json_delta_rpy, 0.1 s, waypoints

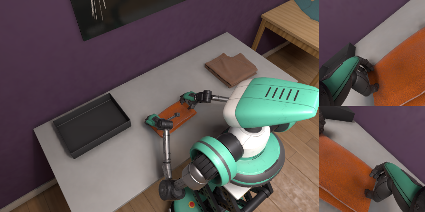R 499 -107 26, 11 5 -99, 99 12 11, 42, tips 16 19 124, 21 74 126, 4 77 125, -12 74 122, -28 77 110. L 498 144 26, 11 -3 -99, -99 -1 -11, 43, tips 16 -18 124, 21 -75 126, 5 -78 125, -13 -75 122, -28 -78 109. Base. Camera -147 599 1279, 48 -36 -80, -61 -79 0

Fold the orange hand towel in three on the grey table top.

{"right": {"position": {"x": 4.5, "y": 1.2, "z": -1.2}, "rotation": {"roll": 0.3, "pitch": 0.8, "yaw": 0.0}, "grip": 0.86, "thumb": {"thumb_x": 0.2, "thumb_y": -25.0, "thumb_z": -2.5}, "index": {"index_x": 0.0, "index_y": 16.0, "index_z": -1.0}, "middle": {"middle_x": 0.2, "middle_y": 13.5, "middle_z": -0.6}, "ring": {"ring_x": 0.0, "ring_y": 11.0, "ring_z": 0.0}, "little": {"little_x": 1.1, "little_y": 8.9, "little_z": 0.1}}, "left": {"position": {"x": 3.5, "y": -0.3, "z": -1.4}, "rotation": {"roll": -0.1, "pitch": 0.4, "yaw": 0.0}, "grip": 0.80, "thumb": {"thumb_x": 0.0, "thumb_y": 23.0, "thumb_z": -2.0}, "index": {"index_x": 0.0, "index_y": -10.1, "index_z": -0.1}, "middle": {"middle_x": -0.9, "middle_y": -7.1, "middle_z": 0.8}, "ring": {"ring_x": 0.0, "ring_y": -8.1, "ring_z": 0.0}, "little": {"little_x": 0.0, "little_y": -9.2, "little_z": -0.1}}, "base": {"forward": 0.6, "left": 0.0, "turn_left": 0.0}}
